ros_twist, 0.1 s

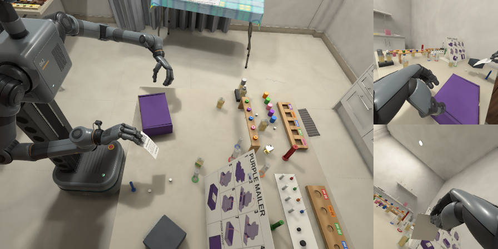R 516 -271 200, 87 1 -50, 50 0 87, 0, tips 17 43 123, 24 54 124, 6 55 124, -13 53 120. L 563 132 146, -24 -69 -69, -92 39 -6, 46, tips 17 -16 123, 26 -77 125, 6 -79 124, -15 -79 121. Base. Camera 685 -748 941, 3 60 -80, 100 3 6

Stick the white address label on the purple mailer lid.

right_twist: {linear: {x: 0.006, y: 0.246, z: 0.007}, angular: {x: -0.01, y: 0.00, z: 0.21}}
right_gripper: {position: 0.000}
right_thumb: {thumb_x: 0.000, thumb_y: 0.000, thumb_z: 0.000}
right_index: {index_x: 0.000, index_y: 0.000, index_z: 0.000}
right_middle: {middle_x: 0.000, middle_y: 0.000, middle_z: 0.000}
right_ring: {ring_x: 0.000, ring_y: 0.000, ring_z: 0.000}
left_twist: {linear: {x: -0.011, y: -0.023, z: 0.038}, angular: {x: 0.37, y: -0.36, z: -0.61}}
left_gripper: {position: 0.035}
left_thumb: {thumb_x: -0.009, thumb_y: 0.099, thumb_z: 0.020}
left_index: {index_x: 0.009, index_y: -0.039, index_z: 0.010}
left_middle: {middle_x: 0.000, middle_y: 0.014, middle_z: 0.010}
left_ring: {ring_x: 0.000, ring_y: 0.000, ring_z: 0.000}
cmd_vel: {linear: {x: 0.000, y: 0.000}, angular: {z: 0.00}}
